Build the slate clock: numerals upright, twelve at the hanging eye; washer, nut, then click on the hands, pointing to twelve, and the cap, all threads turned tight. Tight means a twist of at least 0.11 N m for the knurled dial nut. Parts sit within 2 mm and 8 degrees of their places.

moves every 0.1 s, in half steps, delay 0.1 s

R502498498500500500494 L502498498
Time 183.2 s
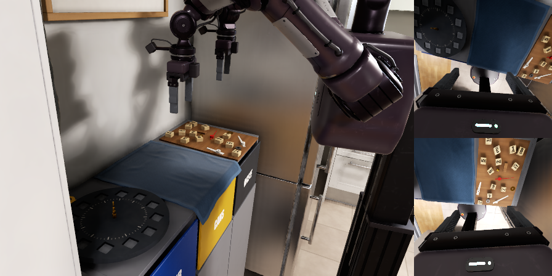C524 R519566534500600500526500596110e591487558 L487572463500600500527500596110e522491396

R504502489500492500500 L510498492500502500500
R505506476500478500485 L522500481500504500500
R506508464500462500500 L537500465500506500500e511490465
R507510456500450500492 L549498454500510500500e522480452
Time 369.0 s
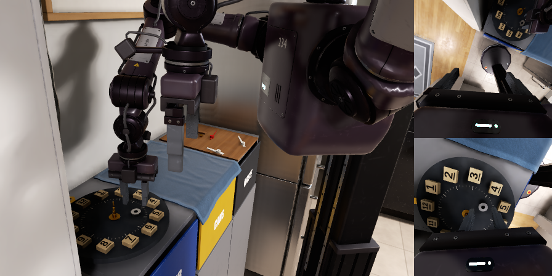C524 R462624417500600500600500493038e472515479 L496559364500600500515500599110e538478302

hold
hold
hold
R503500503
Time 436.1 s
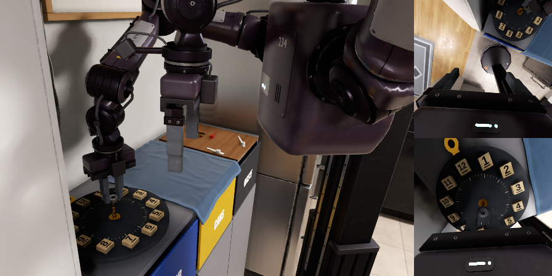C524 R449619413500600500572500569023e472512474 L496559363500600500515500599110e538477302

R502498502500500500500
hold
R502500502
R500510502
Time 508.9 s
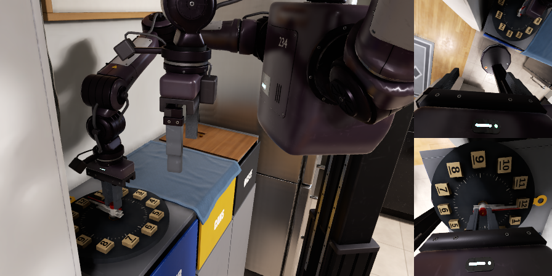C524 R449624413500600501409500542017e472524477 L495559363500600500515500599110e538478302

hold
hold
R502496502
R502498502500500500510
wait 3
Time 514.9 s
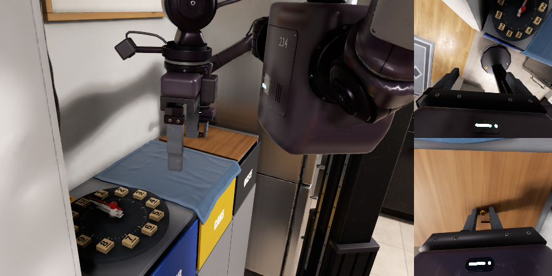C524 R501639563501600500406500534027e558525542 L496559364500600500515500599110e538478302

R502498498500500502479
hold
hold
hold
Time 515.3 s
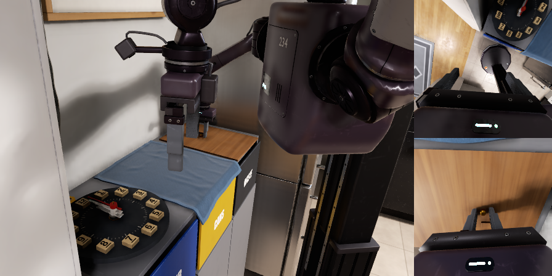C524 R501639563500600500406500534023e558525542 L496559364500600500515500599110e538478302

hold
hold
hold
R504498499
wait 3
R502480498
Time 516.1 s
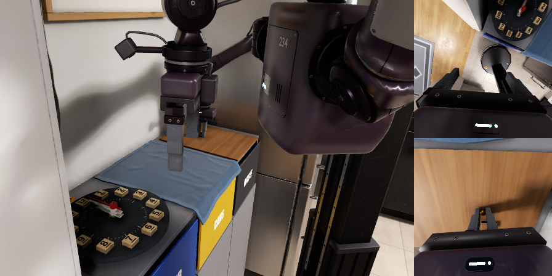C524 R502639563500600500406500534013e558525542 L496559364500600500515500599110e538478302

R501462496
R497446488
R489438476e518500496
R474446446e502506502
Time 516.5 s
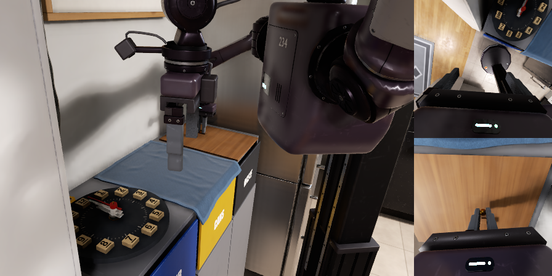C524 R501630562500600501406499534013e563524541 L496559364500600500515500599110e538477302

R456460420500502498500e480504504
R446474403500502498500e461504509
R442484394500502500500e450508507
R443490392500504500500
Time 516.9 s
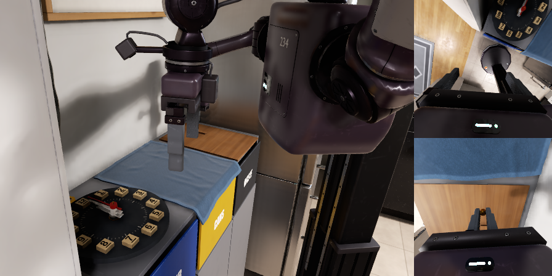C524 R490622544500600501406500535013e557526542 L496559364500600500515500599110e538478302

R441492392
R443494392498502500500
R443492392498502500500
R447492391500502500500
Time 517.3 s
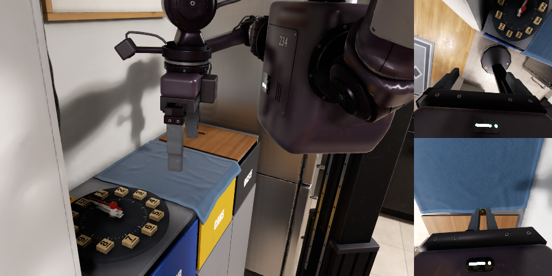C524 R476621520500600500407500538013e538525542 L496559364500600500515500599110e538477302

R451492388500504500500
R454492385
R460492384
R468492382498502500500e400494455
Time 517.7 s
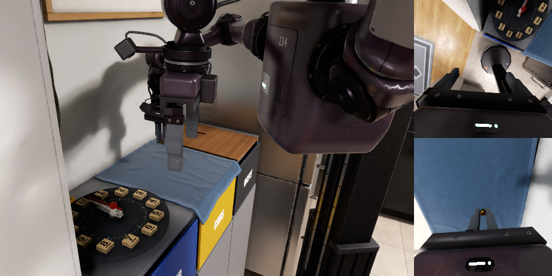C524 R465619495500600501408500539013e516525536 L496559364500600500515500599110e538477302

R474492381498504500500e402492446
R476492380500504502500
R479492380
R481492377500502500500
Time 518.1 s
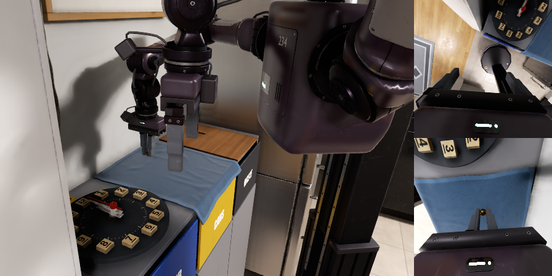C524 R458618468500600501409500541013e495524523 L496559364500600500515500599110e538477302

R481492377e418486408
R483492379498502500500e429478401
R482490381498504500500e441490398
R483492387e450484396
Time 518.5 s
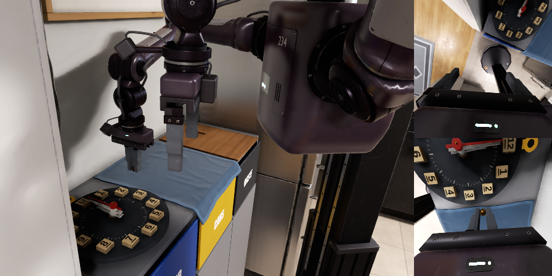C524 R454617441500600500410500543013e479522501 L496559364500600500515500599110e538477302

R485494395500502502500e460480394
R486498411500502502500e473484406
R490502428e483488424
R494510452
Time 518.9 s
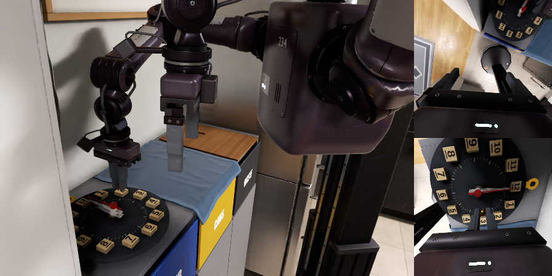C524 R450616419500600501411500545013e472518481 L496559363500600500515500599110e538477302

R496514474
R500510492
hold
hold
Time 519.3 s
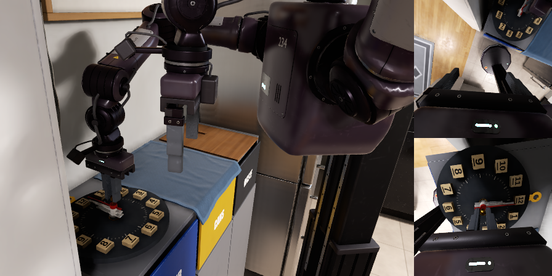C524 R449619413500600500411500545013e472519477 L496559363500600500515500599110e538477302

hold
hold
hold
R501500504
hold
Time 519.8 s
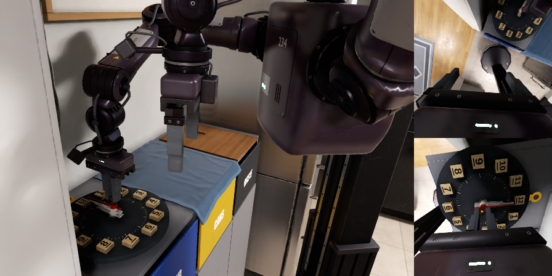C524 R449619413500600500411500545013e472519477 L496559363500600500515500599110e538477302

hold
hold
R502504502
R502508500
R502510500
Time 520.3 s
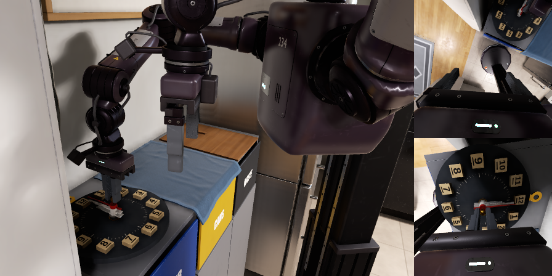C524 R449620413500600500411500545013e472520477 L496559363500600500515500599110e538477302

R502506500
R502504502
hold
hold
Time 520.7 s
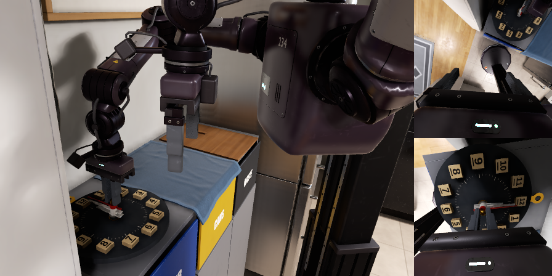C524 R449621413500600500411500545013e472521476 L496559363500600500515500599110e538477302

hold
R503500503
R503502503500500500513
hold
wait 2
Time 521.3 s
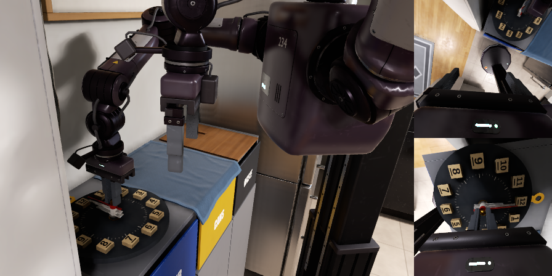C524 R449621413500600500411500545017e472521476 L496559363500600500515500599110e538477302

R502500502
hold
hold
R502494502
R502488502
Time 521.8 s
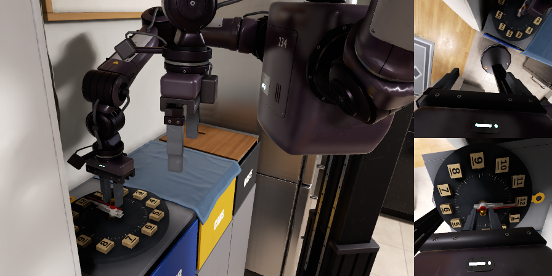C524 R449621413500600500411500545026e472521476 L496559363500600500515500599110e538477302

R500482502
R502480502
hold
hold
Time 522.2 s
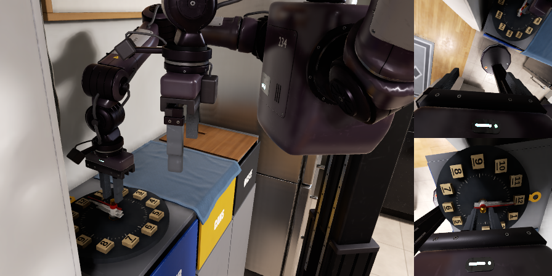C524 R449618413500600500411500545026e472519477 L496559363500600500515500599110e538477302

R500498502500500500480
hold
hold
hold
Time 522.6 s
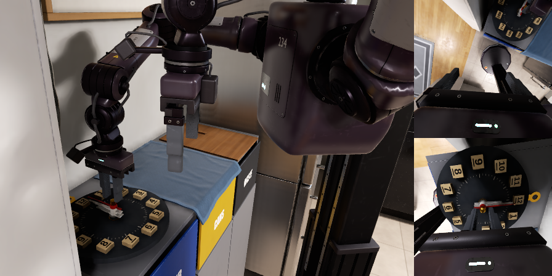C524 R449618413500600500411500545012e472519477 L496559363500600500515500599110e538477302

hold
hold
hold
R502502502
hold
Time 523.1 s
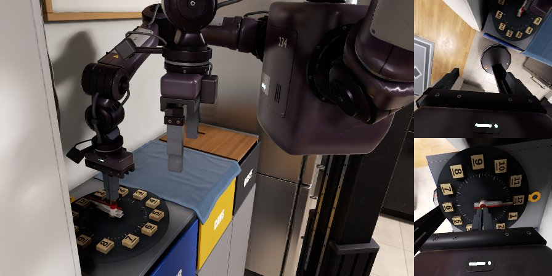C524 R449618413500600500411500545002e472519477 L496559363500600500515500599110e538477302

R502502502
R502502502
hold
R502500502
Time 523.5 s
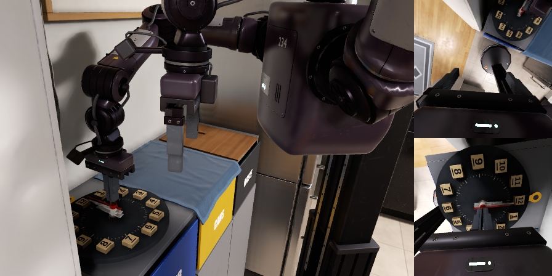C524 R449619413500600500411500545002e472520477 L496559363500600500515500599110e538477302

R502500502
R502502502
hold
R502504502
R502508502
R502510502
